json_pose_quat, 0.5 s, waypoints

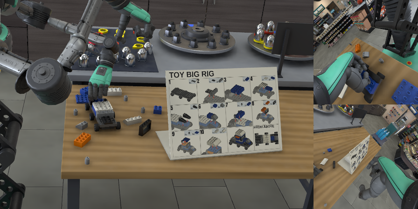R 500 -131 416, 0 0 -100, 96 29 0, 36, tips 15 12 112, 15 82 114, 6 43 74, -10 40 66, -21 39 59. L 393 186 55, -8 -5 -100, 33 94 -7, 0, tips 17 -35 106, 19 -54 108, 7 -44 69, -10 -41 62, -21 -40 56. Base. Camera 344 -1588 969, 14 88 -46, 99 -12 8
{"right": {"position": [0.500, -0.131, 0.416], "rotation": [0.001, -0.595, -0.804, -0.001], "gripper": 0.036, "thumb": [0.015, 0.012, 0.112], "index": [0.015, 0.082, 0.114], "middle": [0.006, 0.043, 0.074], "ring": [-0.010, 0.040, 0.066], "little": [-0.021, 0.039, 0.059]}, "left": {"position": [0.393, 0.186, 0.055], "rotation": [0.035, -0.167, -0.985, 0.030], "gripper": 0.000, "thumb": [0.017, -0.035, 0.106], "index": [0.019, -0.054, 0.108], "middle": [0.007, -0.044, 0.069], "ring": [-0.010, -0.041, 0.062], "little": [-0.021, -0.040, 0.056]}, "base": [0.000, 0.000, 0.000]}

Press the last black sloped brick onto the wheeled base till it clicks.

{"right": {"position": [0.500, -0.131, 0.417], "rotation": [-0.001, -0.593, -0.805, -0.003], "gripper": 0.037, "thumb": [0.015, 0.011, 0.112], "index": [0.015, 0.082, 0.113], "middle": [0.006, 0.044, 0.073], "ring": [-0.010, 0.041, 0.066]}, "left": {"position": [0.395, 0.186, 0.052], "thumb": [0.017, -0.037, 0.105], "index": [0.019, -0.053, 0.107], "middle": [0.007, -0.043, 0.070]}}
